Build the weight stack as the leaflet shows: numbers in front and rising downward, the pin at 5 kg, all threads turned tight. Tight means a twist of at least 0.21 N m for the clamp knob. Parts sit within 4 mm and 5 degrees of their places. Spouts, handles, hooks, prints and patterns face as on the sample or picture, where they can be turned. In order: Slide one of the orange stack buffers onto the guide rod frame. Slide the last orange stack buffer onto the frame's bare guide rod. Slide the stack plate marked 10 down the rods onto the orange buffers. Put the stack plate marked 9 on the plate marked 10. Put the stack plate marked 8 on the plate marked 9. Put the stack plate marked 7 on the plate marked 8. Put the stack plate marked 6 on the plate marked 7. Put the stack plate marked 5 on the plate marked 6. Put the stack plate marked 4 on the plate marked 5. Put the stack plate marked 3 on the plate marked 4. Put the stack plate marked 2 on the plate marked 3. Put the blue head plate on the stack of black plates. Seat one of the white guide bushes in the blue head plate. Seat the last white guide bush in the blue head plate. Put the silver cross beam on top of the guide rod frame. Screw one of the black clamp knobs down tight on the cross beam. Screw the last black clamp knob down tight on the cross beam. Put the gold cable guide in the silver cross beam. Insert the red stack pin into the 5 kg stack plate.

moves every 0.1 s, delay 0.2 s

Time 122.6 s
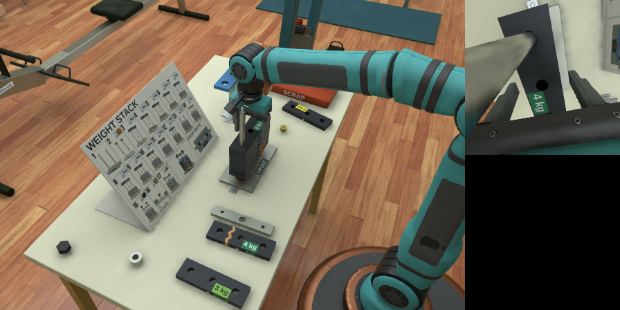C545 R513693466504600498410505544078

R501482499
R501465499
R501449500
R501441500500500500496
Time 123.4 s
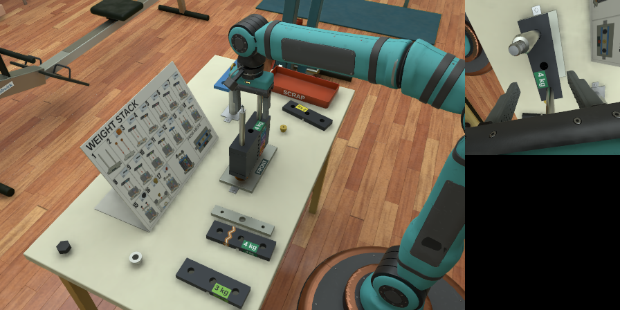C545 R513672466504600498410505543074

R481466458500478501500
R478481445500473501500
R477496437500470501500
R480513433500470502500
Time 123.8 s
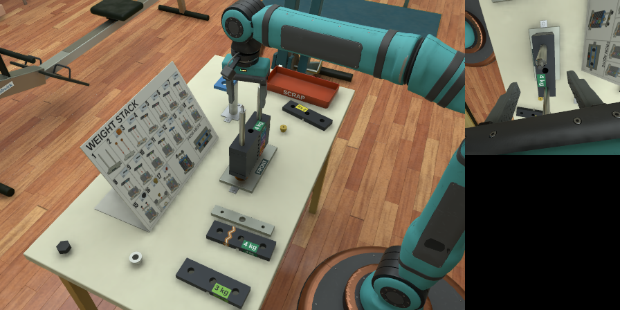C545 R507658453504600499402504521074

R483526432500471502500
R488535432499472502500
R491541433499473502500
R493544434499475502500
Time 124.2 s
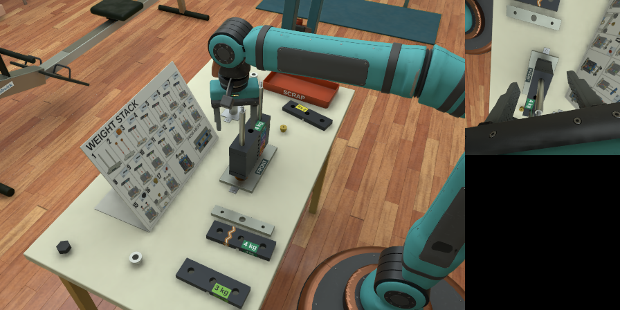C545 R501664431503600501401503486074

R494545435499476502500
R495544434499476501500
R495544434499475501500
R493543433499474501500
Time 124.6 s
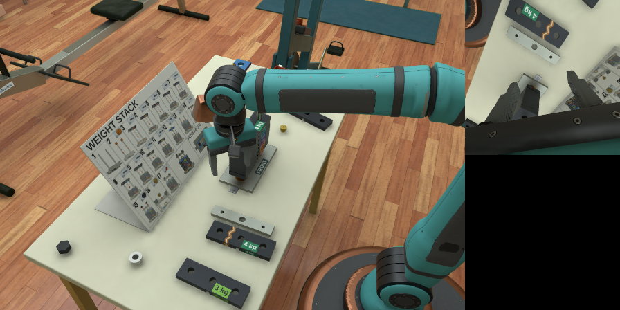C545 R498679409501600502409502458074

R491542434498473501500
R487542435498473501500
R484543437498472501500
R481545441499474501500
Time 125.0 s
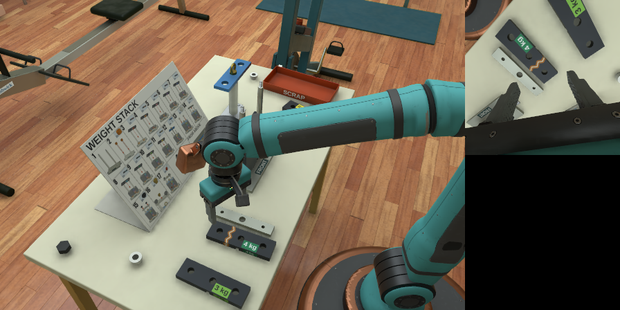C545 R495692389501600501424501435074

R480548448499476500500
R483545460499481500500
R488540474499487500500
R493528486499493501500
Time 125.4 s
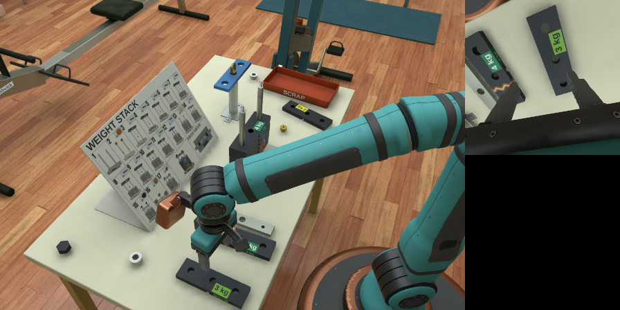C545 R489707370500600501447501415074

R497515494
hold
R501501499500500500500
hold
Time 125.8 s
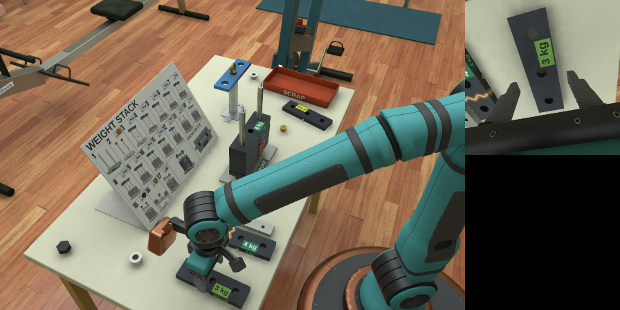C545 R486717365500600500455500411074

hold
R502508499
R504516499
R504524499
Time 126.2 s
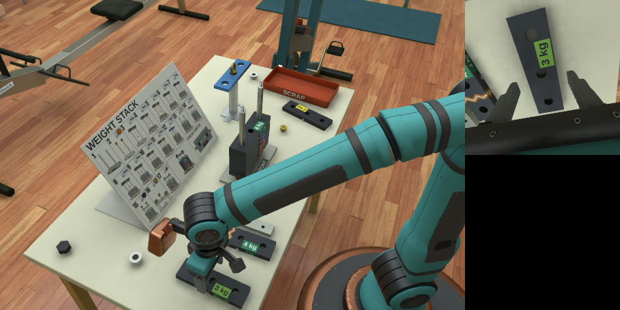C545 R486717365500600500455500411074

R502524500
R502517500
hold
hold
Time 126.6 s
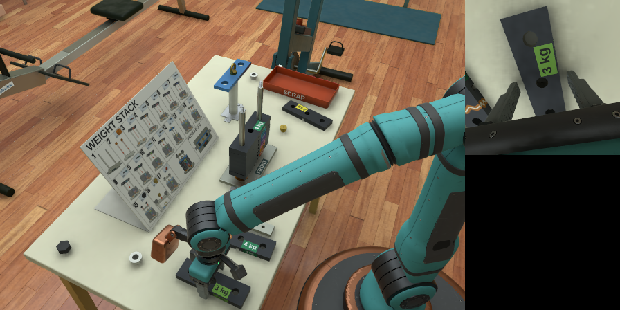C545 R487725364500600500455500411074

R501499499500500500475
hold
hold
hold
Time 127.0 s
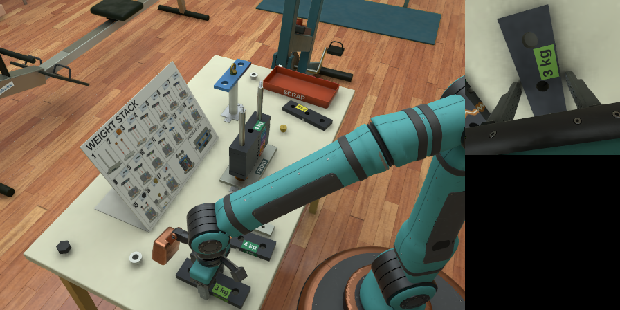C545 R487726364500600500455500411059

hold
R501498500500500500494
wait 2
R501488500500499500500
R502476503500498500500
R504457511500495500500
R507444523500491500500
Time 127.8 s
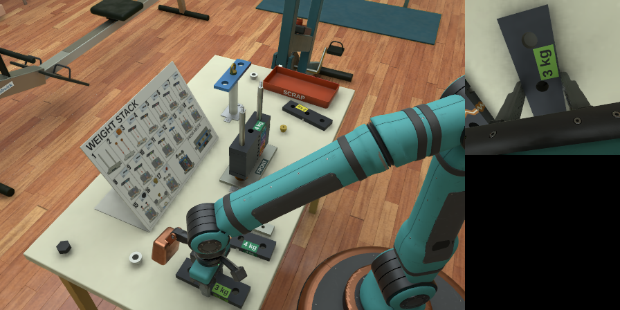C545 R487724365501600500456500410054

R511434536500485500500
R513433546500480500500
R515435553500476500500
R516439556500475500500
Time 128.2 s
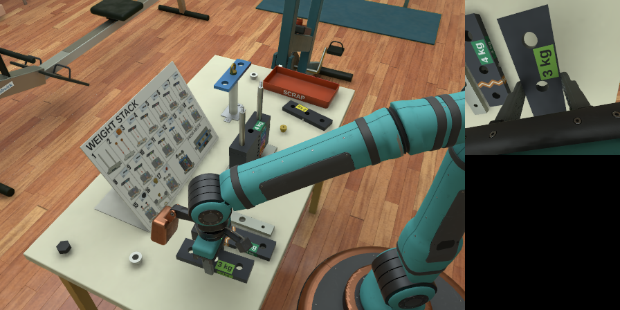C545 R489708373501600500467500406054

R516441558500473500500
R517443559500473500500
R518443559501472500500
R519443559501472500500
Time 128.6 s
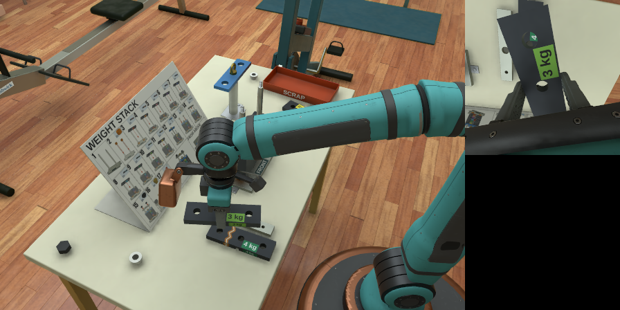C545 R494688392501600499497499400054

R520442558501472500500
R520443558500472500500
R520443559500472500500
R520445559501472500500
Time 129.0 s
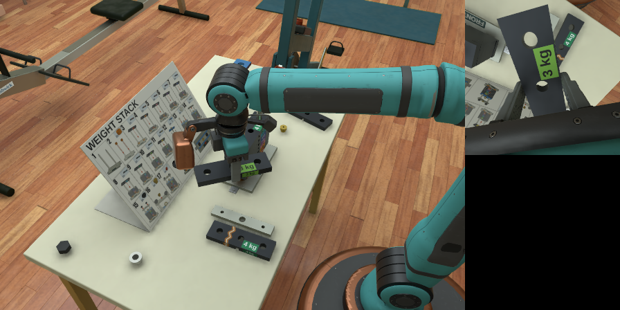C545 R500670412501600500530500405054

R520448562501472500500
R519453564501471500500
R518462569500470500500
R516472571500470500500
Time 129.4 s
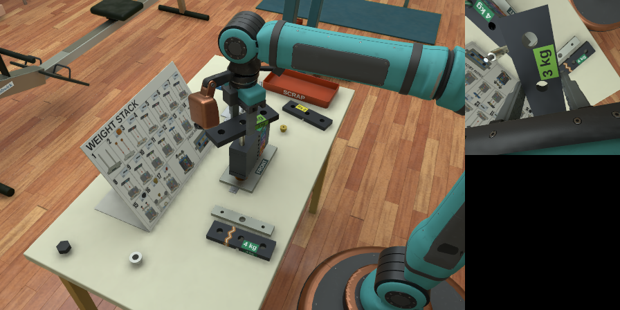C545 R506653432500600500560500420054

R514489568500472500500
R511504561500476500500
R507516544501483500500
R505520527501489500500
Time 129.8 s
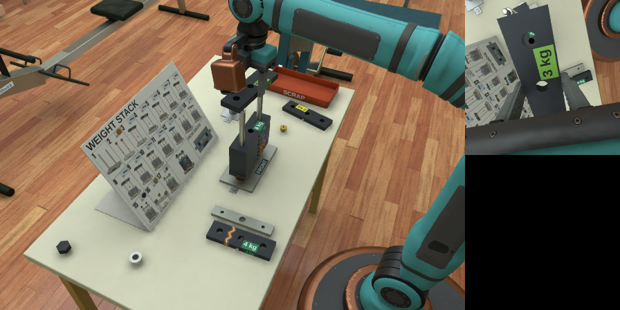C545 R511646456500600500584500445054

R503514512
R502505504
hold
hold
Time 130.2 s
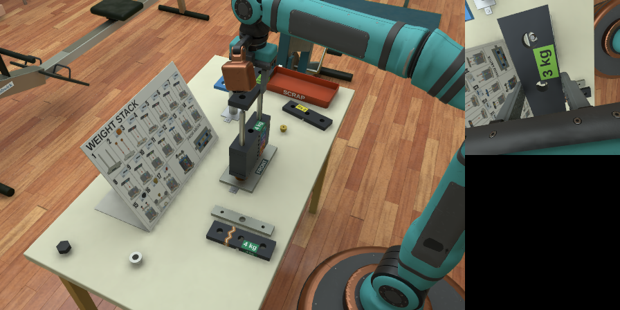C545 R512653465500600500590500457054

R501504499
R502511498
R502517498
R502516499
R501516499
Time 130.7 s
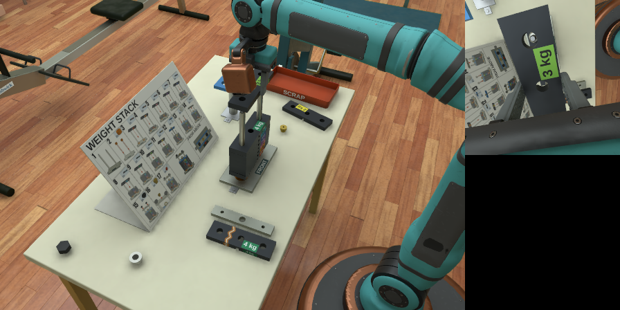C545 R512656465500600500590500457054

R501516499
R501523499
R502531499
R501538500
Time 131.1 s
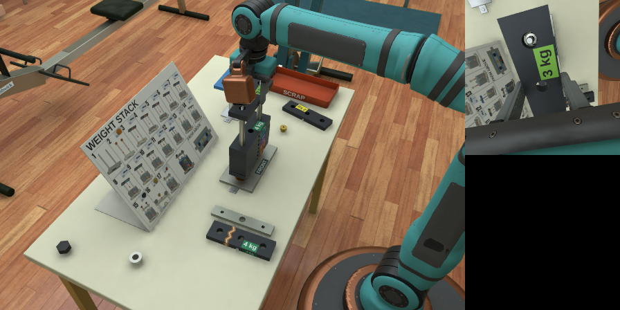C545 R512663465500600500590500457054

R501541499
R501541499
R501538499
R502530499
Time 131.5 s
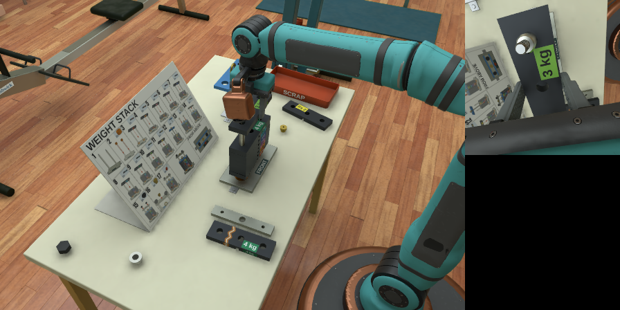C545 R512675465500600500590500457054

R502521499
R501510499
hold
R501497500
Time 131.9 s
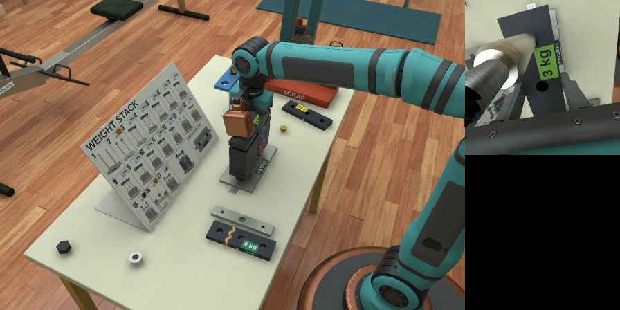C545 R512688465500600500590500457054

hold
hold
R501500499500500501524
hold
hold
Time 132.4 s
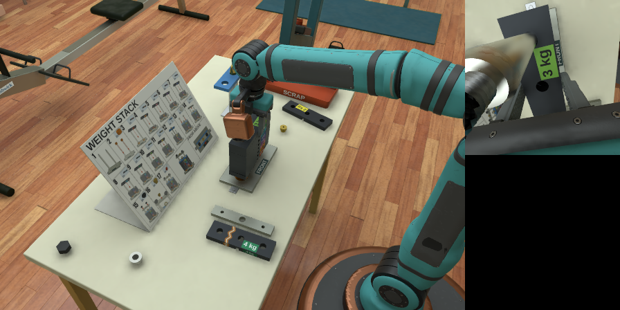C545 R512689465500600500590500457061

hold
R501493500
R501482500
R501465500
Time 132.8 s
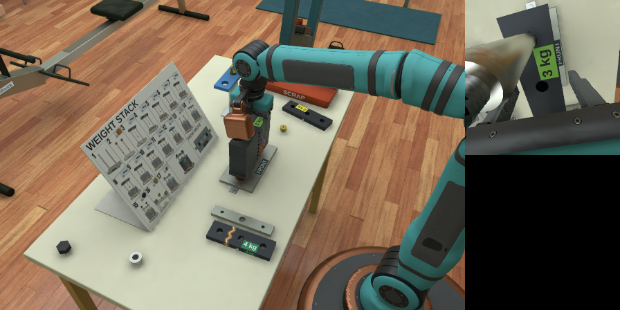C545 R512690465499600500590501457078

R502449499
R502440501500501500496
R504439503500503500500
R507444511499508499500
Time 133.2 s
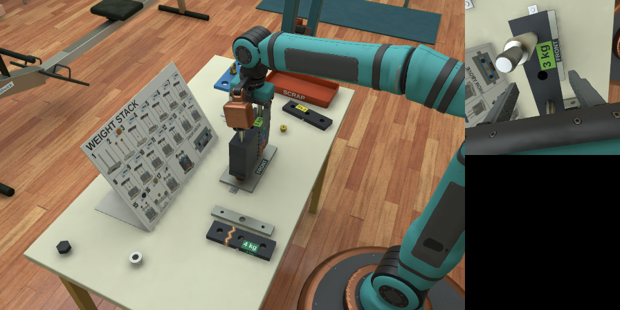C545 R512678465499600500590501457078

R512449520499515499500
R518458531499524499500
R524472541500531500500
R530490547500535500500
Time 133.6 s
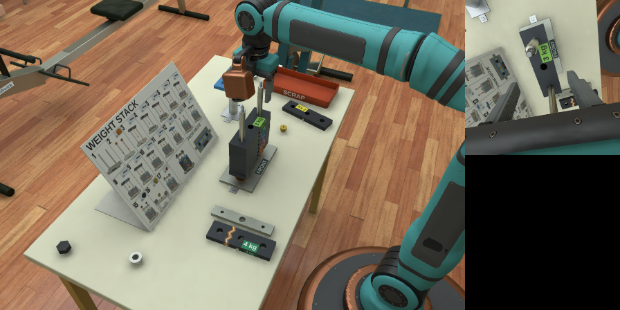C545 R515657471500600499583500444074

R534508550500537500500
R537523550499538500500
R538534548500537500500
R539541545500536499500
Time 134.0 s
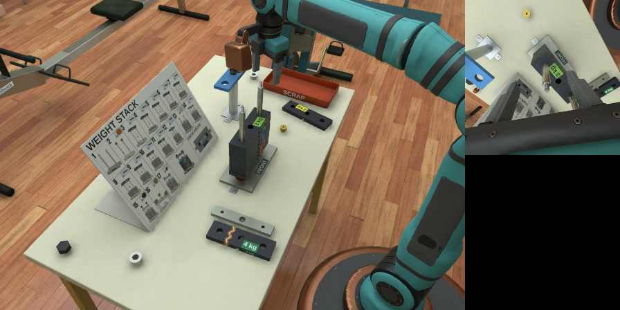C545 R526658487499600498552499415074

R539547542501535499500
R539550540501534499500
R540552538501534500500
R541552536501534500500
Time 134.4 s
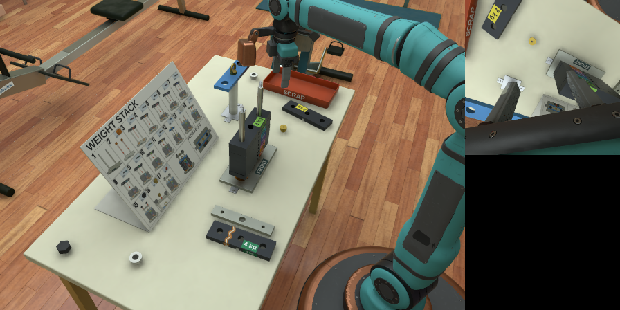C545 R538673503499600498512498401074

R542552534501534500500
R542552533501534499500
R542553532501534499500
R539555529501532499500
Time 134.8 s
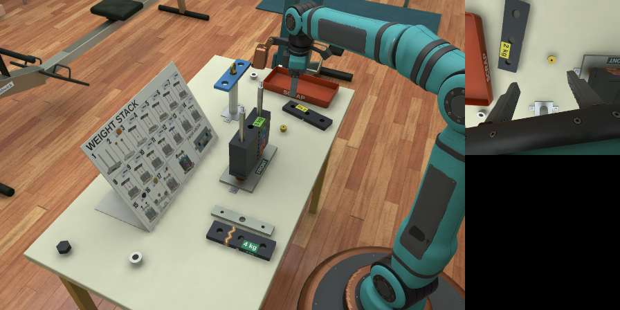C545 R552690515498600499472498404074

R534557526501529499500
R526553519500523499500
R516545512500515499500
R508531505
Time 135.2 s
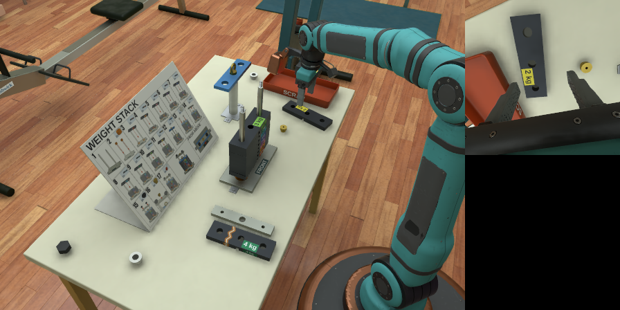C545 R564709524499600499440499420074

R503516501501503499500
hold
R500500499
hold
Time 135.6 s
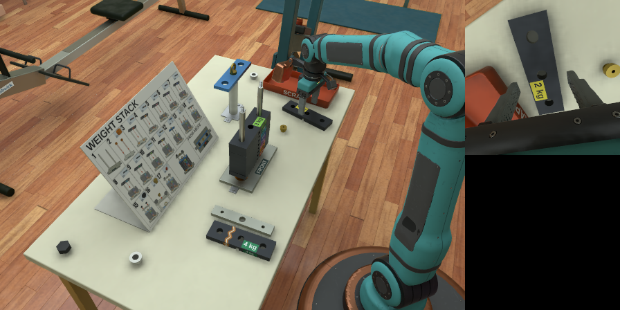C545 R566717526500600499435500424074

hold
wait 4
R500508499
R500516500
R500523500
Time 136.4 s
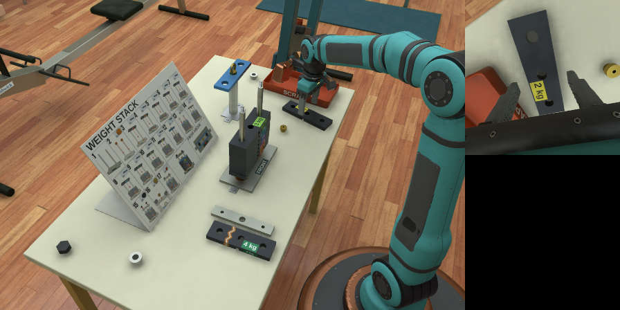C545 R566717526500600500435500424074

R500523500
R500516499
hold
hold
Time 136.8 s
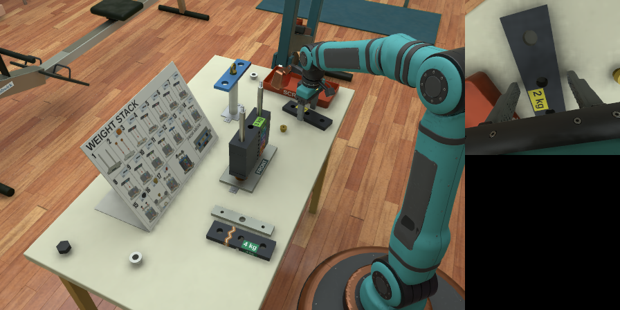C545 R566725526500600500435500424074

R501499499501499500475
hold
hold
R500499499500500500500
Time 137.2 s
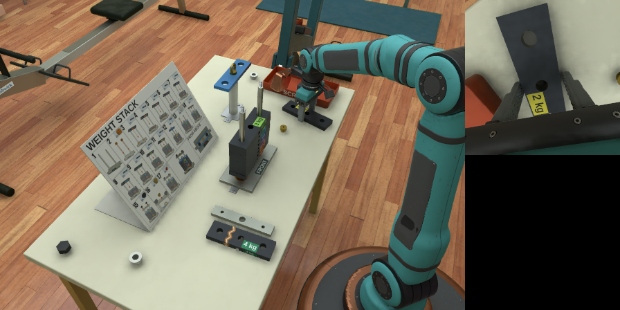C545 R566726526500600500435500424054

hold
R500499500500500500494
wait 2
R500488499
R499476498500501500500
R493456494500504500500
R486441489500507500500
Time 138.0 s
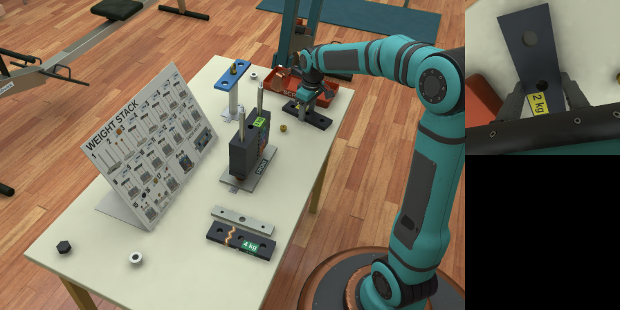C545 R566725526500600500435500424054

R478428482501512500500
R472425475501515500500
R469425468500519500500
R468429463500521500500
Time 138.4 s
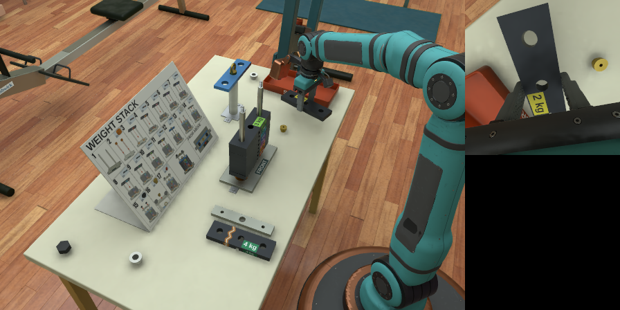C545 R562710523500600500430500429054

R470432459500522500500
R472433455500523500500
R475434452500524500500
R476435450500526500500
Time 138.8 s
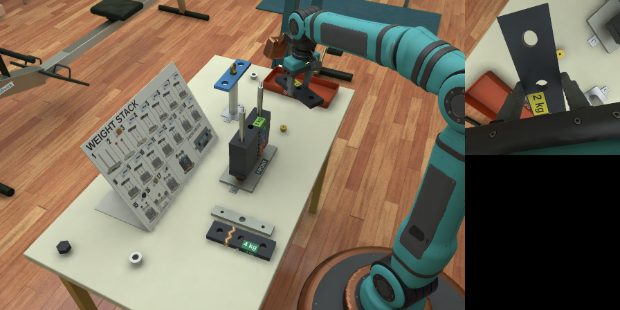C545 R550684510501600500413500450054

R477438449500527500500
R476439448500528501500
R472442449500529501500
R466446451500530501500
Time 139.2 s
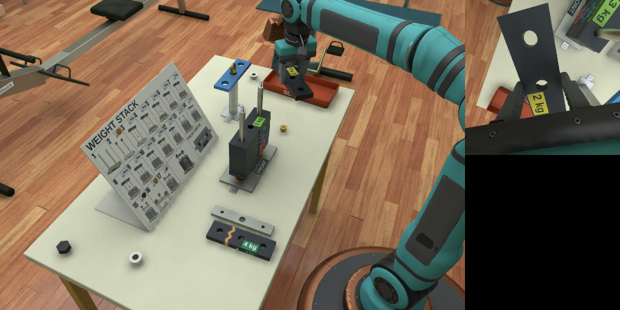C545 R543666495501600500403501475054

R456456454500532500500
R448468457500532500500
R447486462500529500500
R452502469500524501500
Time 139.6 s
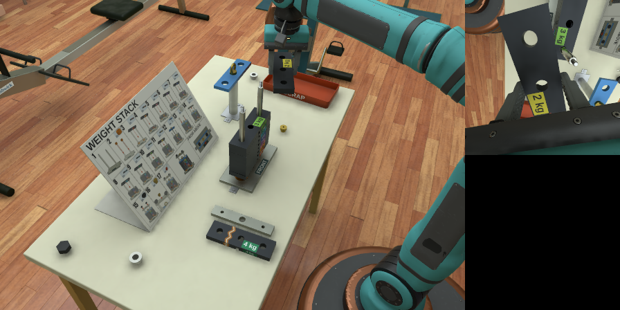C545 R530647477500600500401500515054

R466515478500516501500
R479519487500509501500
R491514494500504500500
hold
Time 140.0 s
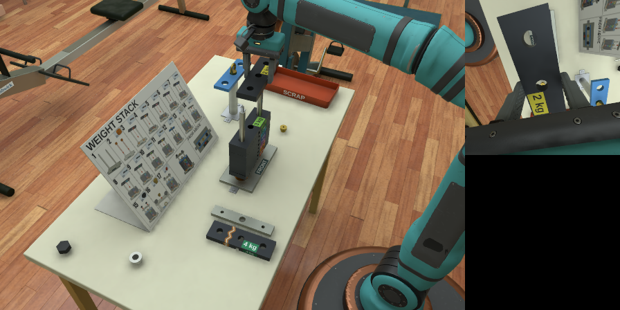C545 R515648468500600501408500540054

R500499499
hold
hold
hold
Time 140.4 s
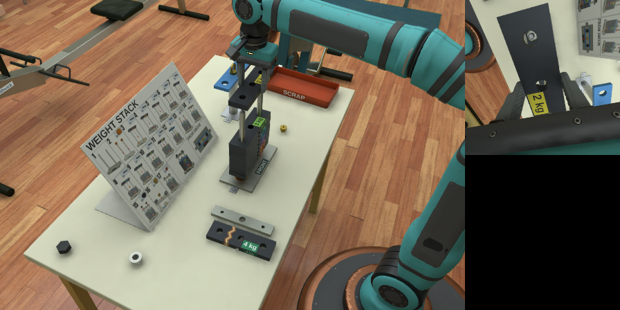C545 R513653466500600501410500543054

hold
R502495499
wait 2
R503503499499500501500
R503511499
R503518499
R501519499
R501519499
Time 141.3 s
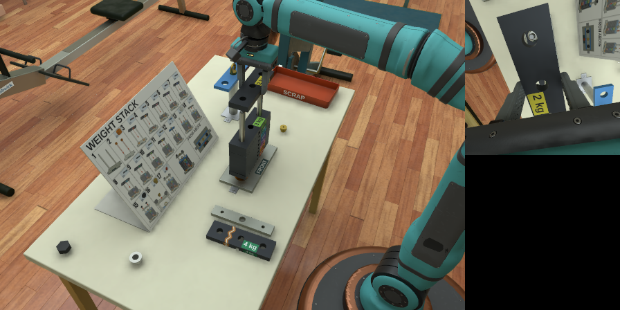C545 R513655466500600500410500543054

R501520499
R502528499
R501536499
R501543500
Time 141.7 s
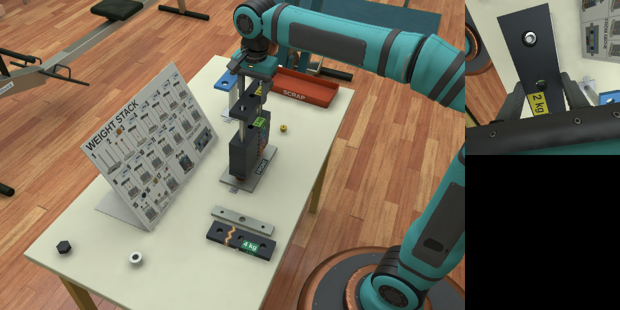C545 R513663466500600500410500543054

R501544500
R502536499
R502525499
R501512499
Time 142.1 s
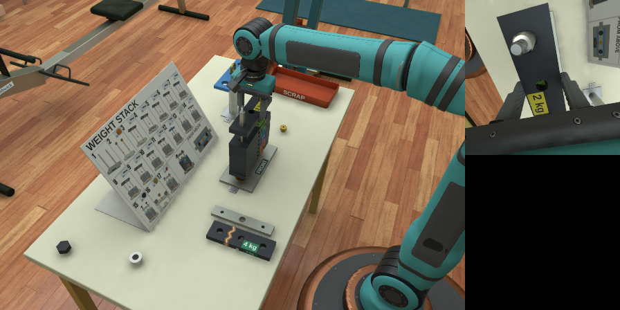C545 R513678466500600500410500543054

hold
hold
R501496499
hold
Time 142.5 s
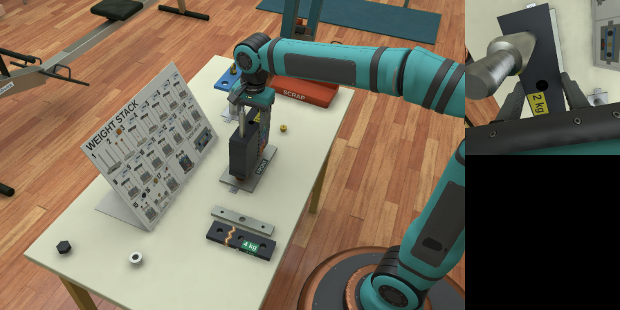C545 R513685466500600500410500543054

R501499499500500500524
hold
hold
hold
R502497500
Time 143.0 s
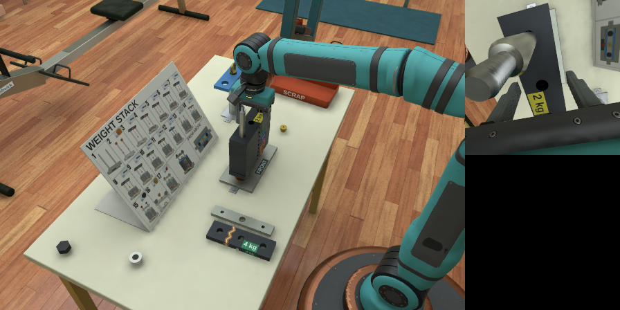C545 R513685466500600500410500543078

R502487500
R502473500500500500496
R501454499
R501438501
